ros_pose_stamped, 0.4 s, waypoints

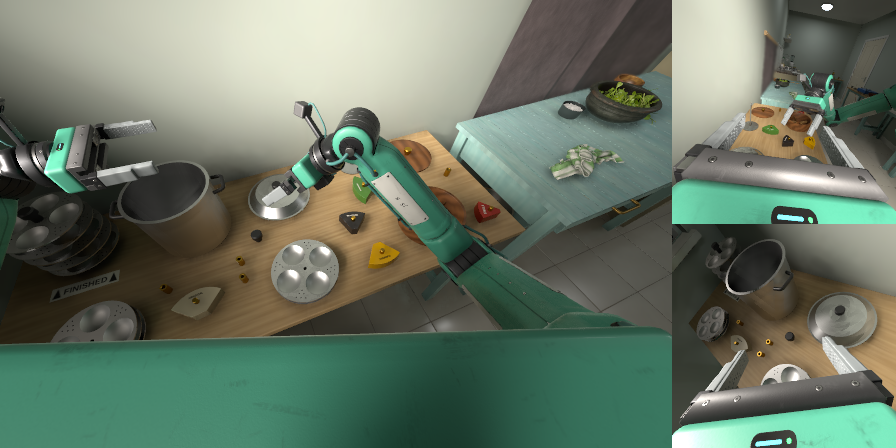R 508 104 239, 14 71 -69, 89 -40 -23, 110. L 488 318 362, 37 -92 -7, -93 -37 -1, 110. Camera 126 0 639, 57 -2 -82, -3 -100 0
right_pose: {position: {x: 0.5078, y: 0.1036, z: 0.2386}, orientation: {x: -0.796, y: -0.461, z: -0.258, w: 0.296}}
right_gripper: {position: 0.1100}
left_pose: {position: {x: 0.4876, y: 0.3181, z: 0.3623}, orientation: {x: 0.604, y: -0.412, z: 0.567, w: 0.378}}
left_gripper: {position: 0.1100}

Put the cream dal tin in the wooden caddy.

right_pose: {position: {x: 0.4152, y: 0.2212, z: 0.2015}, orientation: {x: -0.825, y: -0.465, z: -0.233, w: 0.218}}
left_pose: {position: {x: 0.4877, y: 0.3178, z: 0.3624}, orientation: {x: 0.604, y: -0.412, z: 0.567, w: 0.378}}
